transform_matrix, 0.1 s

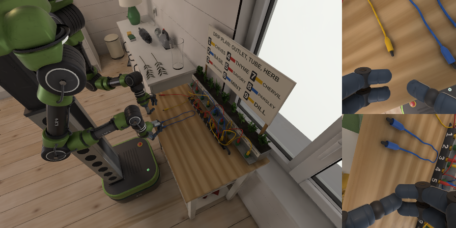R 323 -207 843, 68 19 -71, 63 36 69, 0, tips 0 -5 129, 12 5 130, -12 4 130. L 351 -20 837, 45 6 -89, -48 -83 -29, 17, tips 0 18 130, 12 -17 130, -12 -17 130. Base. Camera 244 -739 1608, 18 62 -77, 92 -38 -9
right matrix: -0.387 0.628 0.675 0.323 0.913 0.362 0.186 -0.207 -0.128 0.689 -0.713 0.843; gripper: 0.000; thumb: 0.000 -0.005 0.129; index: 0.012 0.005 0.130; middle: -0.012 0.004 0.130
left matrix: 0.753 -0.478 0.453 0.351 -0.559 -0.828 0.055 -0.020 0.348 -0.294 -0.890 0.837; gripper: 0.017; thumb: 0.000 0.018 0.130; index: 0.012 -0.017 0.130; middle: -0.012 -0.017 0.130
base: 0.000 0.000 0.000

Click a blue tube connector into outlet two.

right matrix: -0.614 0.581 0.534 0.289 0.763 0.610 0.213 -0.210 -0.201 0.539 -0.818 0.841; gripper: 0.015; thumb: 0.000 -0.017 0.129; index: 0.012 0.016 0.130; middle: -0.012 0.016 0.130
left matrix: 0.933 -0.268 0.240 0.352 -0.286 -0.957 0.040 -0.061 0.219 -0.106 -0.970 0.836; gripper: 0.018; thumb: 0.000 0.018 0.129
